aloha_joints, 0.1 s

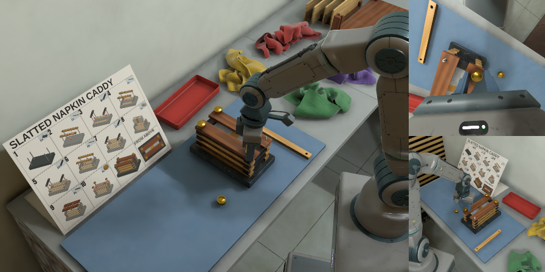R joints -9 12 -23 126 7 42 155, 430 -77 140, 1 0 -100, -11 99 0, 35. Torso joints 502. Base. Camera 350 760 1091, 17 -66 -73, -97 -24 0
[-0.153, 0.218, -0.395, 2.200, 0.120, 0.737, 2.713, 0.32, 0.502, 0.000, 0.000, 0.000]

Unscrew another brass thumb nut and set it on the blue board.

[-0.148, 0.217, -0.389, 2.200, 0.118, 0.737, 2.680, 0.00, 0.502, 0.000, 0.000, 0.000]
